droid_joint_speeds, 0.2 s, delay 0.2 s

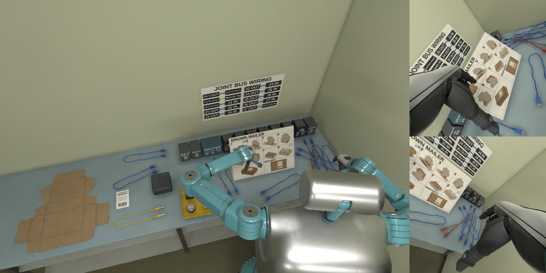R joints 31 47 -30 135 35 -99 50, 400 -233 356, 0 0 -100, 100 0 0, 72, tips 15 -12 123, 15 105 124, 6 44 74. L joints 68 54 -79 115 48 -62 49, 471 199 312, 0 0 -100, -95 30 0, 71, tips 15 12 123, 15 -104 124, 6 -44 74. Torso joints 533. Base. Camera -320 329 1492, 63 8 -78, 7 -100 -5

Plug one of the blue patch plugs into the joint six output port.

[-0.08, 0.08, 0.07, 0.14, 0.02, -0.01, 0.06, 0.25, 0.000, 0.000, 0.000, 0.000, 0.000, 0.000, 0.000, 0.000, 0.000, 0.00, 0.05, 0.01, 0.16, -0.07, -0.07, 0.10, 0.26, 0.000, 0.000, 0.000, 0.000, 0.000, 0.000, 0.000, 0.000, 0.000, 0.000, 0.218, 0.060, -0.20]
